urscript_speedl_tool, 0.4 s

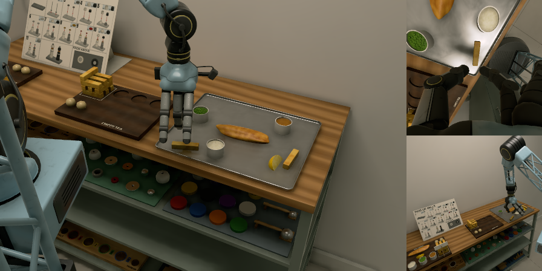R -62 636 941, 0 100 -5, -6 -5 -100, 23, tips 0 -24 176, 30 125 157, 0 22 178, -30 124 158. Camera 1600, 0 60 80, 100 -1 0

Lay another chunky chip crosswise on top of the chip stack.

speedl(in_tool([0.022, 0.013, 0.088, 0.01, -0.02, 0.05]), a=5)
rq_move(217)
set_thumb([0.000, 0.000, 0.000])
set_index([0.000, 0.000, 0.000])
set_middle([0.000, 0.000, 0.000])
set_ring([0.000, 0.000, 0.000])
